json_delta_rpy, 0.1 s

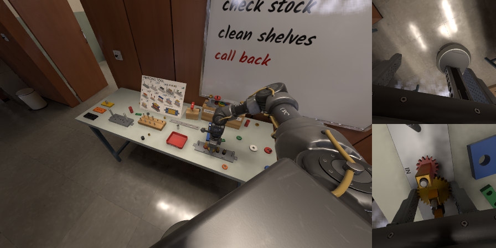R 455 -414 31, 1 0 -100, 65 -76 0, 56. L 465 429 470, 0 0 -100, 0 -100 0, 110. Base. Head -28 46. Camera 121 -38 753, 61 -33 -72, -47 -88 0

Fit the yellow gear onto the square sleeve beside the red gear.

{"right": {"grip": 0.62}}
